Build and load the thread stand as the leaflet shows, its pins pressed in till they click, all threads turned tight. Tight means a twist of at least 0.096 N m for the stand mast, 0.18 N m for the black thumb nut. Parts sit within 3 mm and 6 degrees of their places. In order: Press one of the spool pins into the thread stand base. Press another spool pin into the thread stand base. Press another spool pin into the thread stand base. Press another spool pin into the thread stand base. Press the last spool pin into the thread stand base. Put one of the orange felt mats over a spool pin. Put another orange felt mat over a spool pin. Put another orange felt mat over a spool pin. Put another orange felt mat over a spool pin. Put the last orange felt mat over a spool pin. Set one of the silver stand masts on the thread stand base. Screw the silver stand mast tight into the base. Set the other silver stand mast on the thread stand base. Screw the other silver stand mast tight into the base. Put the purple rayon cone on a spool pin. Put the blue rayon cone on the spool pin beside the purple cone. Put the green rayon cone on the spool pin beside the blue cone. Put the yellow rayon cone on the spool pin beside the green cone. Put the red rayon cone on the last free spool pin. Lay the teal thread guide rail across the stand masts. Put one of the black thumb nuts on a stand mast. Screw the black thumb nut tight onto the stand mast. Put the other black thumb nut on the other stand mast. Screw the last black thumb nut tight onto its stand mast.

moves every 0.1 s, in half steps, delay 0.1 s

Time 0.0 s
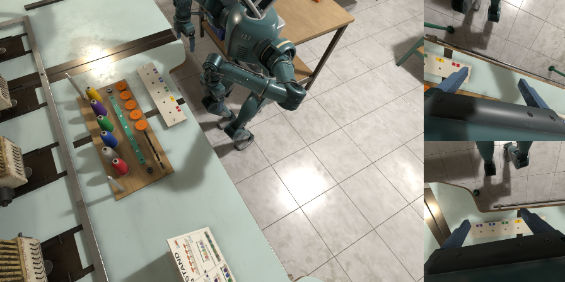C563 R475710492500600500557500418110e450666561 L507712406499600500557500418110e577670381

hold
R500496500 L500496500
R500486500e500486500 L500486500e500486500
R500474500e500472500 L500474500e500472500
R500462500e500460500 L500462500e500460500
R500452500e500456500 L500452500e500456500
R500444500e502452500 L500444500e500452502
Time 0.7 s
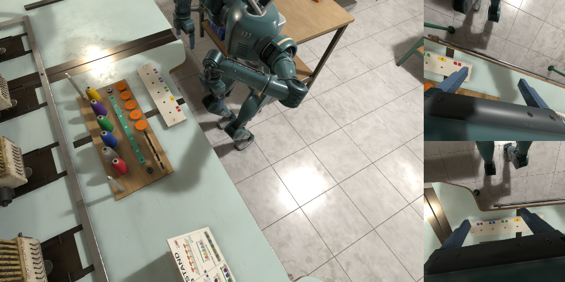C563 R475703492500600500557500418110e450659561 L507706406499600500557500418110e577663382

R500448500e502454500 L500448500e500454502
R500458500e500460500 L500458500e500460500
R500462500e498462500 L500462500e500462500
R500464500e498460500 L500462500e500460500
R500458500e500456500 L500458500e500456500
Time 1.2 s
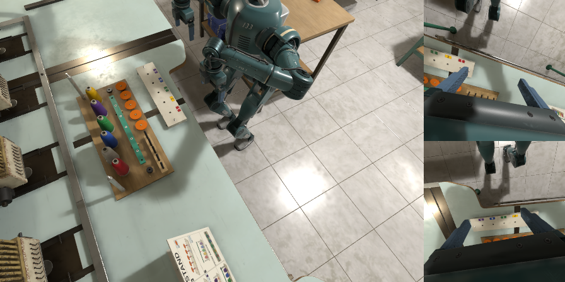C563 R475691492500600500557500418110e450648561 L507693406499600500557500418110e577652382

R500456500e500456500 L500456500e500456500
R500456500e500456500 L500458500e500458500
R500458500e500458500 L500458500e500458500
R500458500e500458500 L500458500e500458500
R500458500e500458500 L500458500e500458500
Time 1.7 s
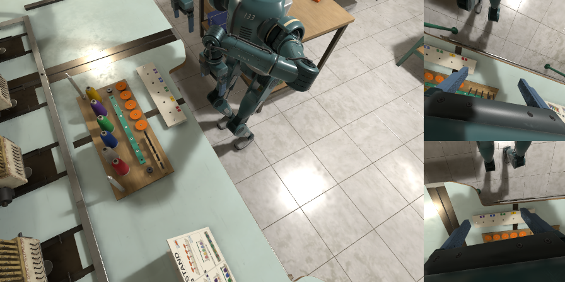C563 R475680492500600500557500418110e451636561 L507682406499600500557500418110e577641382

R500460500e500458500 L500460500e500458500
R500466500e498460500 L500466500e500460498
R500476500e498468500 L500476500e502466498
Re498484500 L500490500
hold
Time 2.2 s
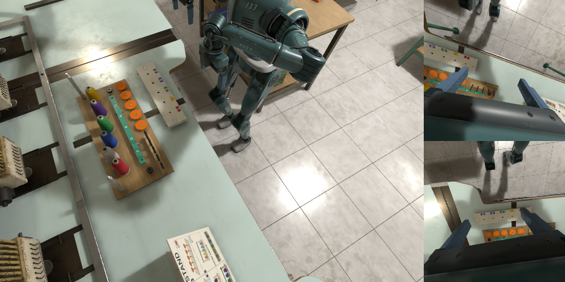C563 R475671492500600500557500418110e450628561 L507674406499600500557500418110e577632382

hold
hold
hold
L500498500
B502503501
B507507502
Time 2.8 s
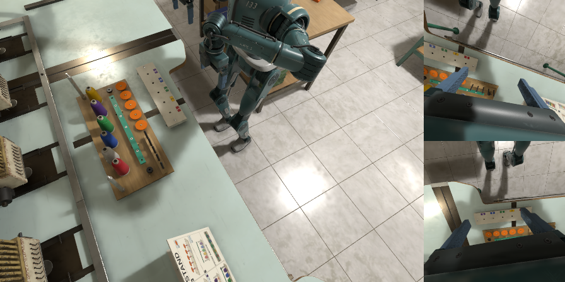C563 R475672492500600500557500418110e450628561 L507674406499600500557500418110e577632382

B512513504
B517519506
B521524508
B524528510
B527532511
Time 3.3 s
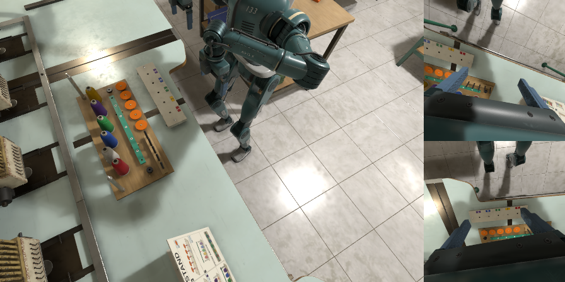C563 R474672478500600500559500419110e447628545 L507674394499600500559500419110e578632368

B530535511
B533537512
B534538513
B534539513
B533538512
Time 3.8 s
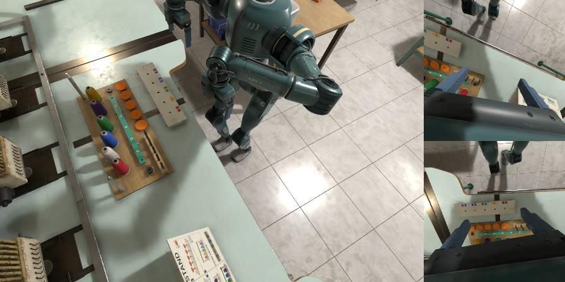C563 R473672450500600500562500422110e443628514 L510674366499600500562500422110e582632344

B532537512
B531535512
B529533511
B525529510
B521525508
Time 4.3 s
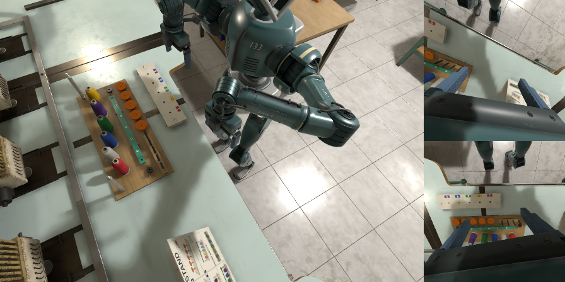C563 R473672421500600500565500424110e441628486 L513674340499600500565501424110e586632321

B517520507
B513515505
B509509503
hold
hold
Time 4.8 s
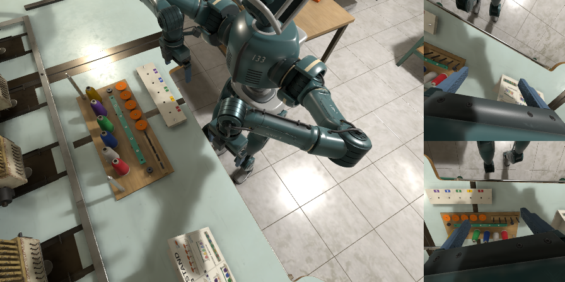C563 R474672409500600500567500425110e440628475 L516674328499600500567501426110e588632312

hold
hold
hold
hold
hold
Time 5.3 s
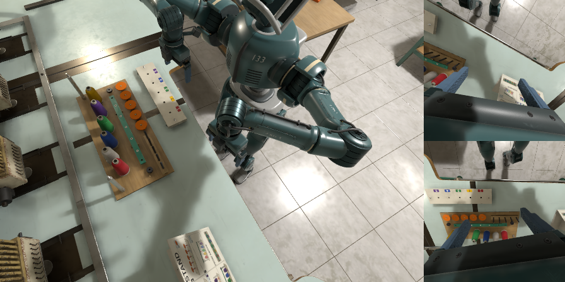C563 R473672409500600500567500425110e440628475 L515674328499600500567500426110e588632313

hold
R497508490500506500460 L512500493
R493520480500512500460 L525500485
R488534467500520500460 L545500473
R483544455500526500460 L560500465
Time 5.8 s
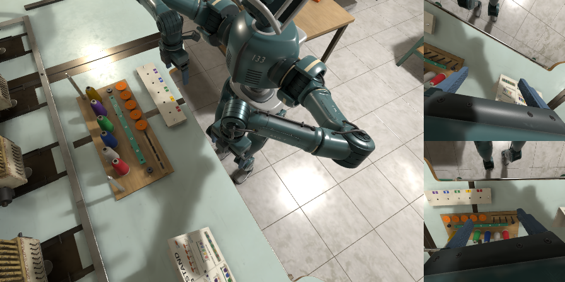C563 R472675406500600500561500420087e440629472 L520674326499600500567500426110e593634312

R479554445500534500460 L570500460
R476560437500538500460 L574500458
R476564435498540500460 L574500456
R476564435498540500466e499516448 L574500456
R476566437498540500500e503514446 L570500458
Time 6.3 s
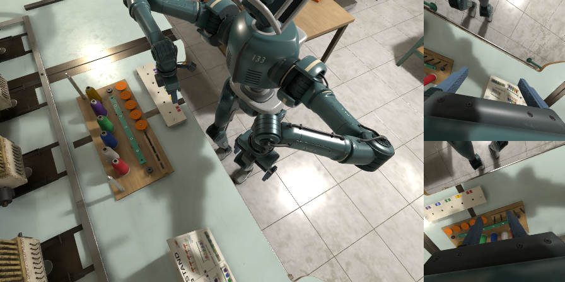C563 R466691390500600500531500405042e439633459 L539674315499600500567501425110e611642313

R476566437498540500500 L564500462
R476568435498540500500 L548500471
R476568435500538500500 L531500482
R476572435500538500500 L516500491
R474576433498540502500
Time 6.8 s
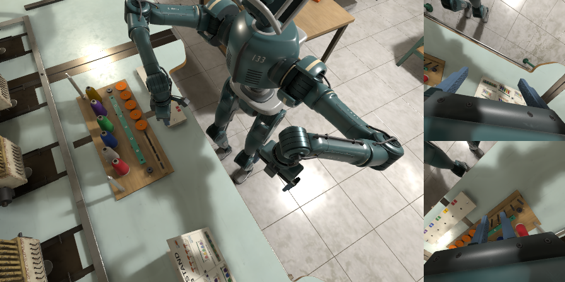C563 R461707375500600500500500400026e440638447 L550674309499600500567501425110e620646316

R474576433498540502500
R476576435498540500500
R476578435500540500500
R476576437500538500500
R479568441498534500500
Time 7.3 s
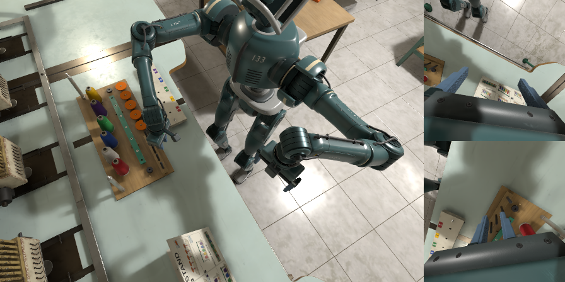C563 R454729357500600501462501408026e446653428 L550674309499600500567500425110e620647316

R481558449498530500500
R486542463498524500500
R491528476498516500500
R495514488
hold
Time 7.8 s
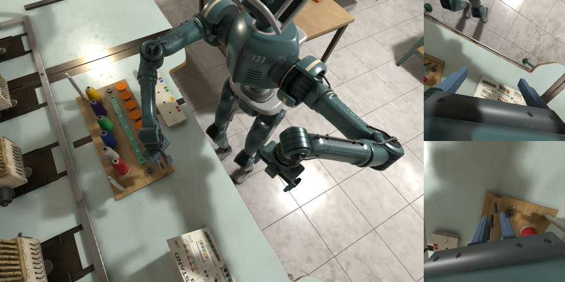C563 R451739348500600500445500416026e451661420 L550674309499600500567500425110e620647316

hold
R500500500
R500502500
R500514498502500502500
R498528496
R498540496
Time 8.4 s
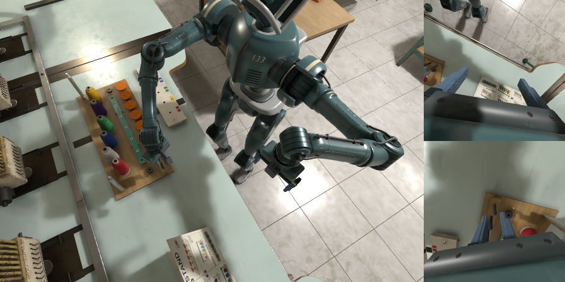C563 R451742348499600501446500416026e452663418 L550674309499600500567500425110e620647316

R498542498
R500540500
R500532500
R500520500
hold
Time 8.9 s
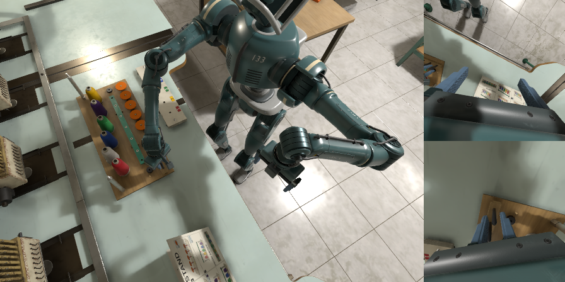C563 R451751348499600501446500416026e454669417 L550674309499600500567500425110e620647316

hold
R500498500500500500474
hold
R500500500
hold
hold
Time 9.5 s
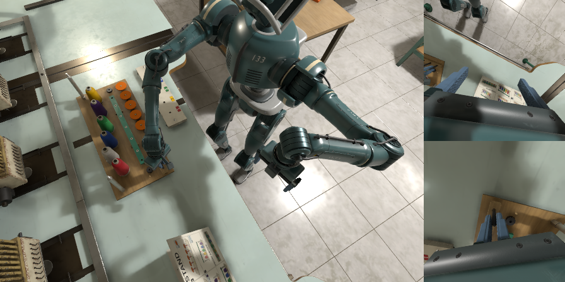C563 R451751348499600501446500416009e454669417 L550674309499600500567500425110e620647316

hold
R500498500
R500492500
R500482500
R500472500
R500466500
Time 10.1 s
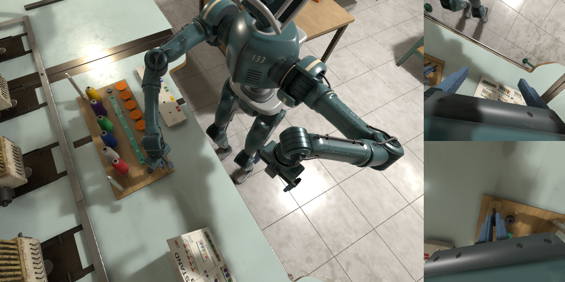C563 R451749348499600501446500416008e454668417 L550674309499600500567500425110e620647316

R500470500
R500478500
hold
hold
R500500500
